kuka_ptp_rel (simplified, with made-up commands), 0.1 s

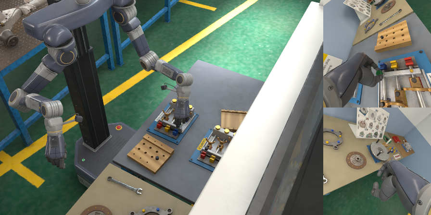R joints 107 53 -78 111 34 -83 39, 356 -521 221, 0 0 -100, 67 -75 0, 10, tips 18 29 106, 18 65 108, 6 43 74, -10 40 66, -21 39 59. L joints 7 30 -22 69 38 -73 -51, 541 52 71, 0 1 -100, -47 88 1, 4, tips 19 -33 124, 16 -61 126, 6 -44 64, -10 -41 57, -22 -41 52. Torso joints 621. Base. Camera 1179 -912 1358, -43 56 -71, 80 60 -2

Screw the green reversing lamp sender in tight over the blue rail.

R: GRIP(10.4)
L: PTP_REL {A1 -0.86, A2 4.95, A3 -0.95, A4 -7.54, A5 4.54, A6 -4.53, A7 -11.55}
L: GRIP(0.0)
